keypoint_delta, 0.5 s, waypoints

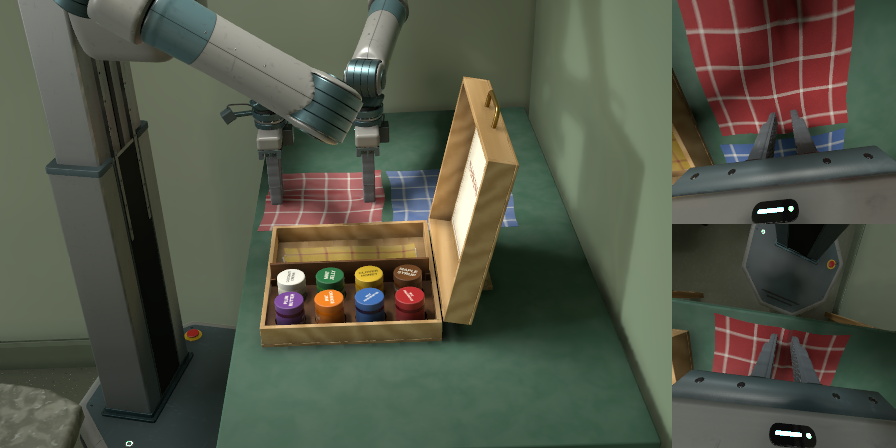R -176 938 1650, 0 100 0, 1 0 100, 25. L 20 938 1642, 0 100 0, 1 0 100, 26. Base. Camera 1751, -3 52 85, 100 5 0

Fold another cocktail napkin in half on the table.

R499503500502499506501499492 L500502501500500492500500507 B500500500
